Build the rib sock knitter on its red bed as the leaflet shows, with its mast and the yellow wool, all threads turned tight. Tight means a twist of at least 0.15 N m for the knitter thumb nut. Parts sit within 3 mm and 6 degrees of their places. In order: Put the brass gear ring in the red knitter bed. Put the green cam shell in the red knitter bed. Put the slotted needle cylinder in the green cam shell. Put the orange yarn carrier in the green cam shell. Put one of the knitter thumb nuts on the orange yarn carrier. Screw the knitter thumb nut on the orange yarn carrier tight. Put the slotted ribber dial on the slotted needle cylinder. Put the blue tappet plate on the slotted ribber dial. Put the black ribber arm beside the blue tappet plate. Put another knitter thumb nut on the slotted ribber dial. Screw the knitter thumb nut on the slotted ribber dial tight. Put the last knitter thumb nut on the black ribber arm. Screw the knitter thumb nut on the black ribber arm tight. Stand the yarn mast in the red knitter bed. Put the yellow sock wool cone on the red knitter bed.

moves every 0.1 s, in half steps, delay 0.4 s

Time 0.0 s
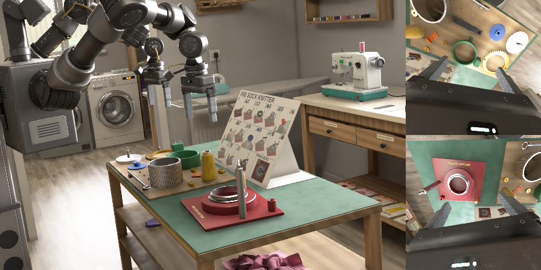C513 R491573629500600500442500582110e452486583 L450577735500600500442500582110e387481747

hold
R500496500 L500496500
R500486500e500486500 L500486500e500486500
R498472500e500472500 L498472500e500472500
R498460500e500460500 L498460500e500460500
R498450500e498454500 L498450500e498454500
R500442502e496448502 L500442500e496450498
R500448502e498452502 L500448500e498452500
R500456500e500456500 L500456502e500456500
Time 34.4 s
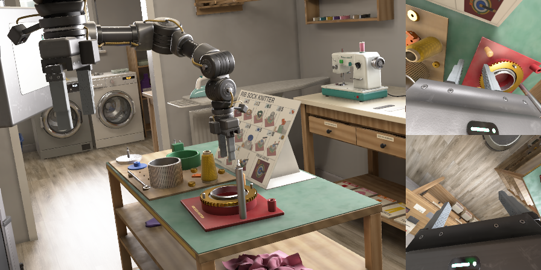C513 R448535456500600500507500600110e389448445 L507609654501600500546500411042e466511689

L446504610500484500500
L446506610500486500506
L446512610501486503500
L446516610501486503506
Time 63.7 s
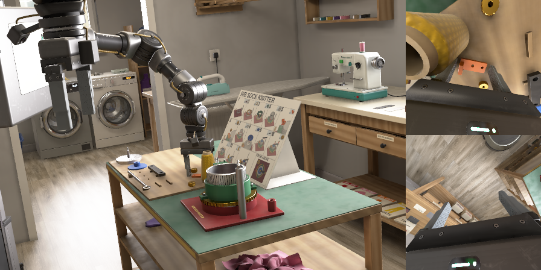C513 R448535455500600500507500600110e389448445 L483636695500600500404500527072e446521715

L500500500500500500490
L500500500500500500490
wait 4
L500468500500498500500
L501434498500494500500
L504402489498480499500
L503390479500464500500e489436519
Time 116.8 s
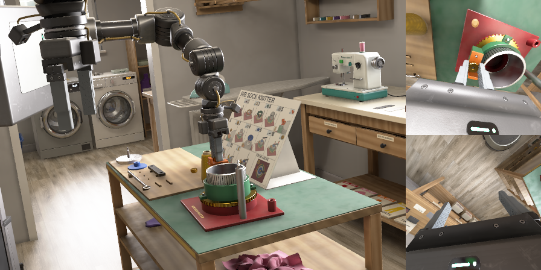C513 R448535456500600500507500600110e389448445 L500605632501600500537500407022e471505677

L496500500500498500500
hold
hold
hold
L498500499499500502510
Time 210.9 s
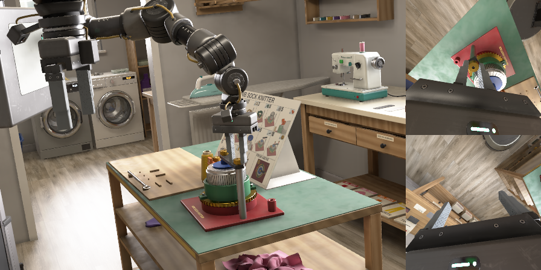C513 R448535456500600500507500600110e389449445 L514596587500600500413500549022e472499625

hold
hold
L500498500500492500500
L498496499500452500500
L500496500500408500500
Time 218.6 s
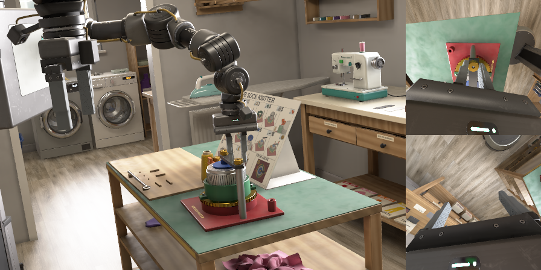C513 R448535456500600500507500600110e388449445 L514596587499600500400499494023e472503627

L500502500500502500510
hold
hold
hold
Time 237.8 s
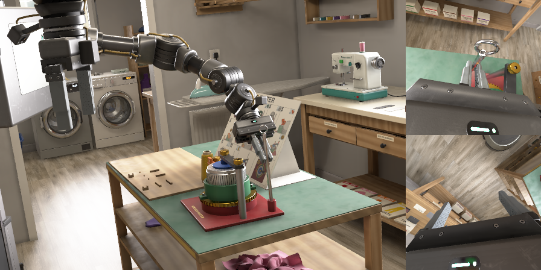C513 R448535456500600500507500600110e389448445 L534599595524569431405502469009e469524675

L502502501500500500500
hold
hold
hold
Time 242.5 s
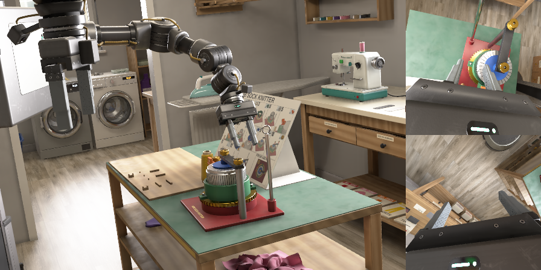C513 R448535456500600500507500600110e389448445 L521595625517585451406500466045e464511694

L436514618532496512505
L437514616531496514500
L440514611531496514503
L450512591526496511500
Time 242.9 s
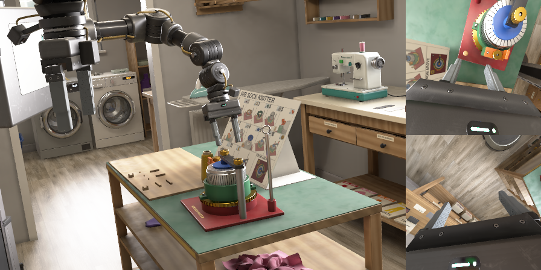C513 R448535455500600500507500600110e389449445 L508598649511595472407500463054e459503703

L462510571521498508500
L477514542513500505500
L490516520
L497516505
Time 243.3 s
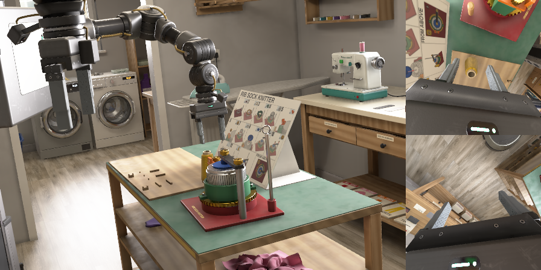C513 R448535456500600500507500600110e389448445 L496601672503600493408500460062e453500710

L500510500
hold
hold
hold
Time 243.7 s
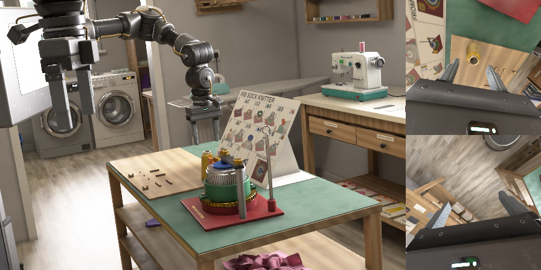C513 R448535456500600500507500600110e389448445 L492603679500600500408500460062e452500712

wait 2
L500524500500498500500
L498548499e511524490
L496558500
L499552502
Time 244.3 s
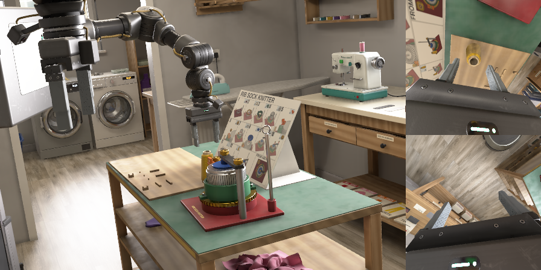C513 R448535456500600500507500600110e389448445 L492604679500600500408500460062e452501711

L499542502e502540497
L500534500e498536499
L500522500
L500514500
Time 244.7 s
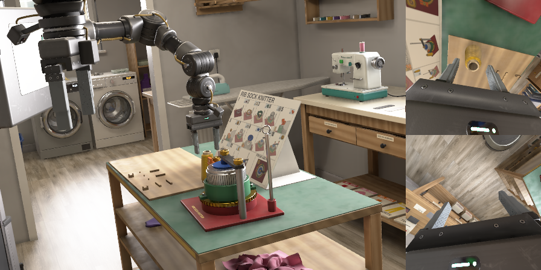C513 R448535456500600500507500600110e389449445 L491613679500600500409500459062e454507709

hold
L498502499
hold
L500500500500500500460
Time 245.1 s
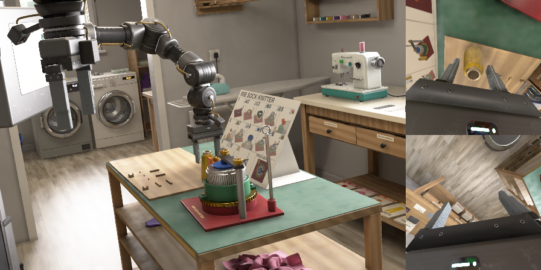C513 R448535456500600500507500600110e389449445 L492619679500600500409500459062e454512709

L500500500500500500460
L500500500500500500460
L500500500500500500460
L500500500500500500490
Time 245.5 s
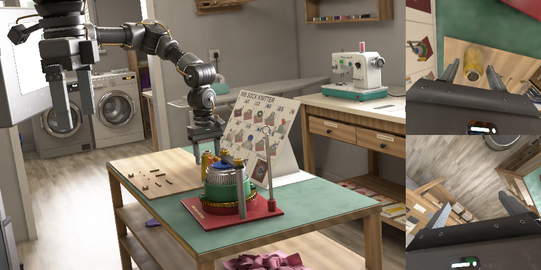C513 R448535456500600500507500600110e389448445 L492620679500600500409500459062e454512709

L500500500500500500490
L499500502500500500490
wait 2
L500500500
hold
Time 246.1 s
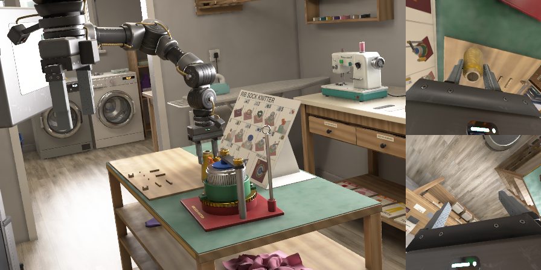C513 R448535456500600500507500600110e389448445 L492620679500600500409500459043e454512709

hold
L507474488
L519450472500502500500
L540438445500504500500
L557444424500506500500
L566448409500508500500
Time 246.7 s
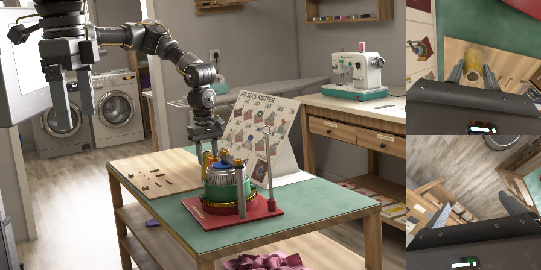C513 R448535456500600500507500600110e389448445 L491620679500600500409500459043e454512709

L567450407502508501500
L566456409500508500500
L563464414500506500500
L551476430500506500500
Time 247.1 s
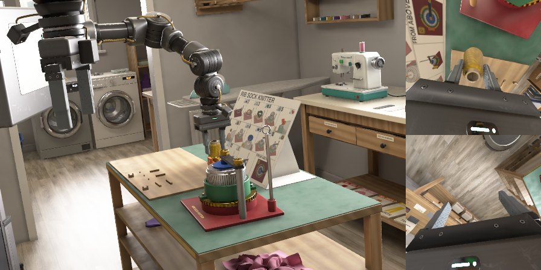C513 R448535456500600500507500600110e389448445 L502607665500600500407500463043e462506698

L539488446
L522502471501502498500
L510512487
L502514501
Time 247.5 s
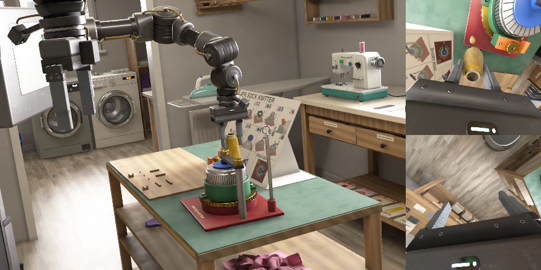C513 R448535456500600500507500600110e389448445 L514600649499600500406499467043e469503684

L499510502
L499504502
hold
hold
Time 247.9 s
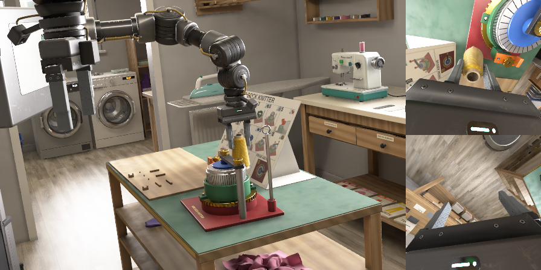C513 R448535455500600500507500600110e389448445 L518601643500600501405500468043e472504674

hold
hold
hold
hold
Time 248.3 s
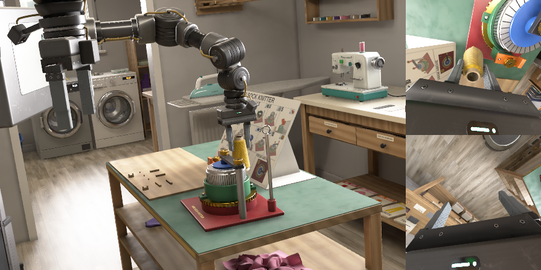C513 R448535456500600500507500600110e389448445 L518602644500600501405500468043e472505674

hold
L500506500
L500514500
L499520502
L499518502
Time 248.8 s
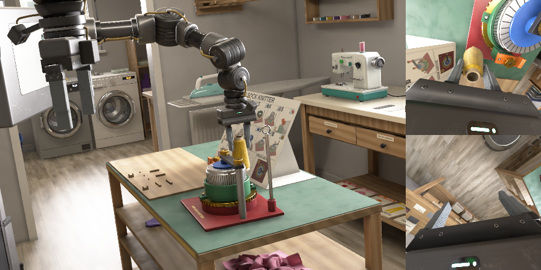C513 R448535456500600500507500600110e389448445 L518602644500600501405500468043e472505674

L499516502
L498514499
hold
L498508503502500501500
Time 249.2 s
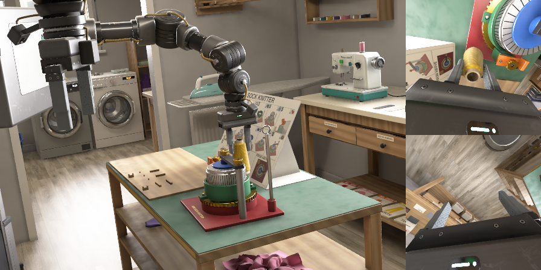C513 R448535455500600500507500600110e389448445 L518605644500600501405500468043e472506673

L500502504
hold
hold
L498512503
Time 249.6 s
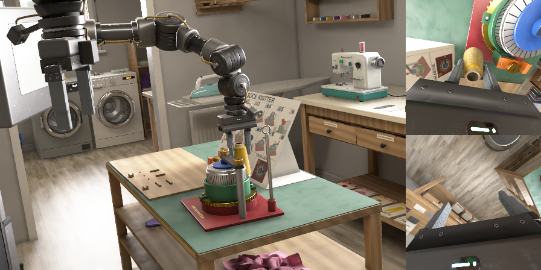C513 R448535455500600500507500600110e389448445 L518607643501600500405501468043e472508673

L498528503
L498536503
L497536505
L497536505
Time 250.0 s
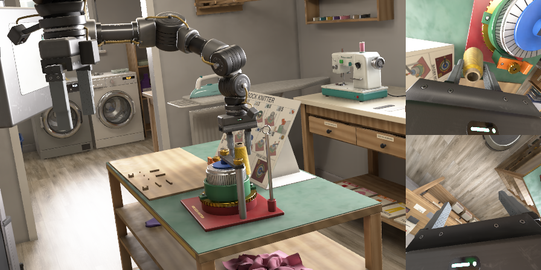C513 R448535455500600500507500600110e389449445 L518607643500600499405500468043e472508673

L497534505
L499526506
L499520506502500501519
hold
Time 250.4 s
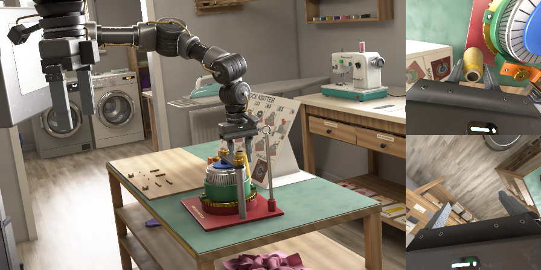C513 R448535455500600500507500600110e389448445 L518614643500600499405500468043e472513672

L499506506
hold
L500496500
R498500499 L500472496
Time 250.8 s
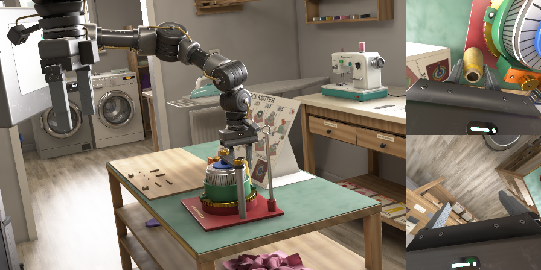C513 R448535455500600500507500600110e389448445 L518619643500600499405500469044e472516670

L500446496
L499432497
L495432501500500500504
L473444502
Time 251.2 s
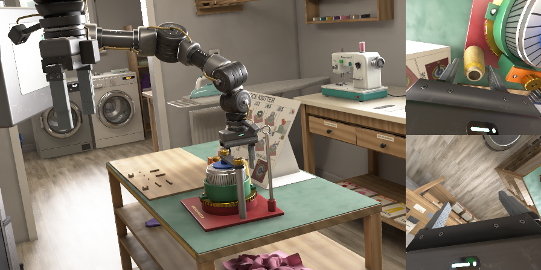C513 R448535456500600500507500600110e389449445 L517619644500600500405500468062e472517670

L449454504501500503510
R502500501 L422464505e481464559
L411468505500500500504
L411474505
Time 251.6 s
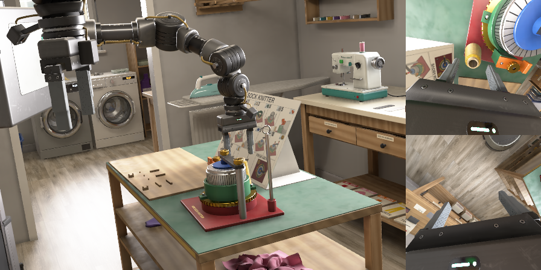C513 R448535455500600500507500600110e388449444 L517605643500600500405500468062e472508673

L424476503499500502503
L439482501
L452488502
L467494501
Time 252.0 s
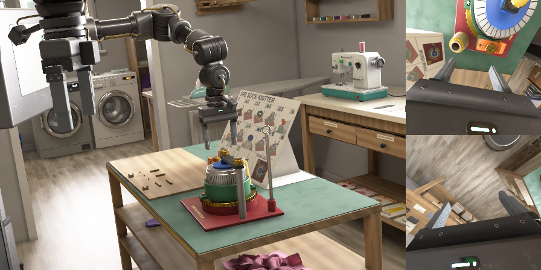C513 R448535455500600500507500600110e389449445 L501598644500600500405501468076e468501685

L481496500
L491496499
L496498500500500500500
hold
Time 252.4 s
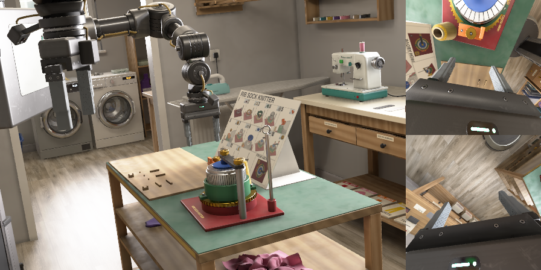C513 R448535456500600500507500600110e389449445 L489595645500600500405500468079e464499693

hold
hold
hold
hold
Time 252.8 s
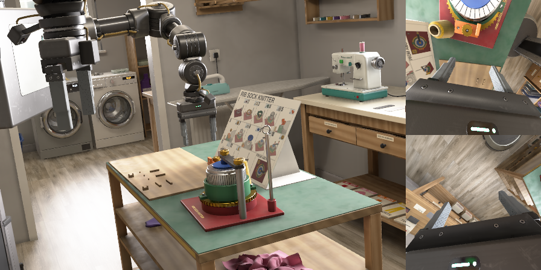C513 R448535456500600500507500600110e389449445 L488594645500600500405500468079e464498694

hold
hold
hold
hold
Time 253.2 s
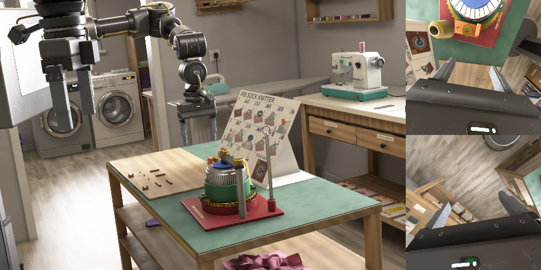C513 R448535456500600500507500600110e389449445 L488594645500600500405500468079e464498694

hold
hold
hold
hold
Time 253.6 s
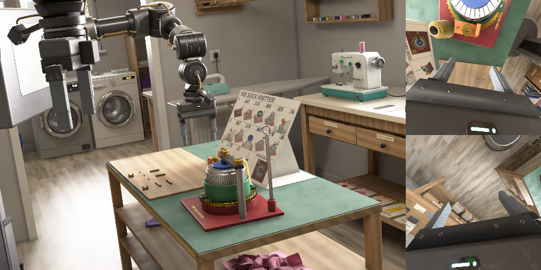C513 R448535456500600500507500600110e389449445 L488594645500600500405500468079e464498694

done
